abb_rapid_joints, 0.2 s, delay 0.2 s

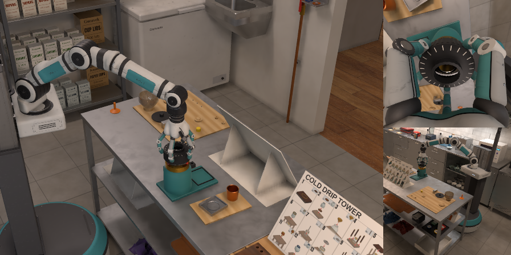R joints 45 49 61 0 70 -166, 549 -482 980, 0 0 -100, -52 85 0, 106, tips 0 -62 147, 58 -20 147, 36 49 147, -36 49 147, -58 -19 147. Torso joints 662. Base. Camera -20 -2019 2146, 32 78 -54, 93 -37 1
MoveAbsJ [44.8,48.7,61.1,0.3,70.1,-166.2], vmax, fine, tool0;
g_MoveTo 105.8;
Set_thumb [0.0,-61.7,146.7];
Set_index [57.6,-19.6,146.5];
Set_middle [35.7,48.6,146.6];
Set_ring [-35.8,48.9,146.6];
Set_little [-58.1,-19.3,146.7];
Set_torso [661.9];
Set_base [0.0,0.0,0.0];

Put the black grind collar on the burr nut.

MoveAbsJ [44.7,49.8,62.4,0.3,67.7,-166.2], vmax, fine, tool0;
g_MoveTo 90.8;
Set_thumb [0.0,-52.0,146.1];
Set_index [38.4,-10.8,144.5];
Set_middle [22.7,33.6,144.6];
Set_ring [-23.0,33.7,144.5];
Set_little [-38.8,-12.2,144.0];
